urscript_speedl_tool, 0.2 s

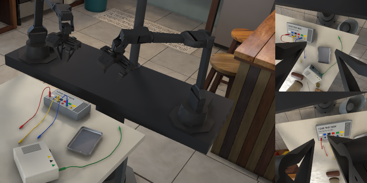R -229 788 1401, -3 100 -2, 91 2 -41, 30. L -10 757 1250, -18 97 14, 82 23 -52, 66. Camera 1010, 7 55 83, 99 -13 0

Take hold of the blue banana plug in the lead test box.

speedl(in_tool([-0.074, 0.076, 0.090, -0.05, -0.26, -0.15]), a=5) # right
rq_move(139) # right
speedl(in_tool([-0.041, -0.028, 0.123, 0.61, -0.11, 0.08]), a=5) # left
rq_move(0) # left
